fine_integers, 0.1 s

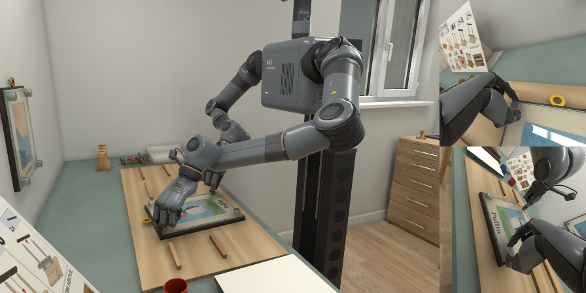R 386 5 44, 17 -10 -98, 75 66 6, 7, tips 16 29 123, 25 62 124, 6 44 70, -13 40 63. L 593 187 42, 10 -18 -98, -77 -64 4, 8, tips 16 -29 123, 25 -62 125, 6 -44 71, -13 -40 63. Base. Camera 735 886 425, -38 -89 -23, -92 39 0
38635,508,4434,12249,26701,-326,749,1552,2906,12288,2488,6201,12392,560,4409,7040,-1319,4031,6276,59313,18741,4220,27318,-12700,2473,794,1635,-2868,12313,2488,-6216,12455,560,-4407,7053,-1319,-4030,6283,0,0,0

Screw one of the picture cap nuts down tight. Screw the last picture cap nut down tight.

38637,315,4191,18842,25045,75,0,1812,3934,12074,2388,5301,12192,560,4409,6740,-1319,4031,5976,59436,18759,4074,25117,-18911,-27,0,1835,-3868,12113,2388,-5216,12155,560,-4407,6753,-1319,-4030,5983,-5,0,-4
